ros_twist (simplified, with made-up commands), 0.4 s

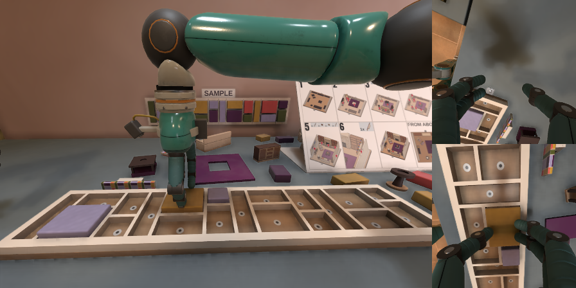R 446 10 52, 1 0 -100, 99 -11 1, 33, tips 0 -26 145, 12 24 146, -12 24 146. L 472 347 106, 2 0 -100, 97 25 2, 57, tips 0 38 145, 12 -37 146, -12 -37 146. Base. Camera 197 -14 229, 93 -14 -33, -15 -99 0

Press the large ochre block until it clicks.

right_twist: {linear: {x: 0.000, y: 0.000, z: -0.025}, angular: {x: 0.00, y: 0.00, z: 0.00}}
right_gripper: {position: 0.016}
right_thumb: {thumb_x: 0.000, thumb_y: 0.005, thumb_z: -0.001}
right_index: {index_x: 0.000, index_y: -0.005, index_z: -0.002}
right_middle: {middle_x: 0.000, middle_y: -0.002, middle_z: -0.002}
left_twist: {linear: {x: 0.000, y: 0.000, z: 0.000}, angular: {x: 0.00, y: 0.00, z: 0.00}}
left_gripper: {position: 0.058}
left_thumb: {thumb_x: 0.000, thumb_y: 0.000, thumb_z: 0.000}
left_index: {index_x: 0.000, index_y: 0.000, index_z: 0.000}
left_middle: {middle_x: 0.000, middle_y: 0.000, middle_z: 0.000}
cmd_vel: {linear: {x: 0.000, y: 0.000}, angular: {z: 0.000}}
